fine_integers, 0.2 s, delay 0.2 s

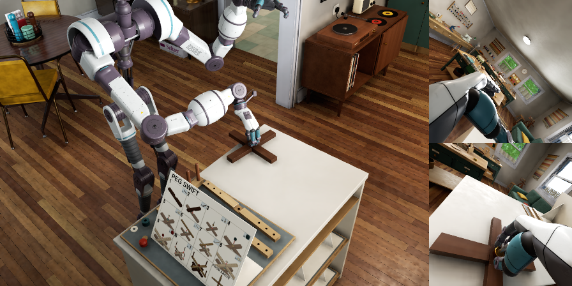R 642 187 48, 1 -1 -100, 91 -42 1, 19, tips 22 39 152, 36 81 155, 8 76 153. L 518 488 561, 68 -72 -12, -73 -68 -2, 119, tips 21 14 152, 30 -130 154, 6 -130 154. Base. Camera 1613 -1043 1329, -54 55 -64, 74 67 -6
64167,18700,4778,26355,16864,-26,1875,2199,3902,15234,3585,8069,15517,822,7564,15283,51843,48799,56122,18563,-8290,16614,11900,2140,1350,15194,2994,-12956,15361,578,-13007,15449,0,0,0

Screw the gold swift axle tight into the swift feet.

64326,18626,4873,23301,20852,-15,2782,2100,3207,15202,3559,8639,15427,870,8451,15343,51846,48807,56128,18562,-8289,16614,11900,2135,1348,15194,2994,-12955,15362,578,-13005,15449,-3,-6,1
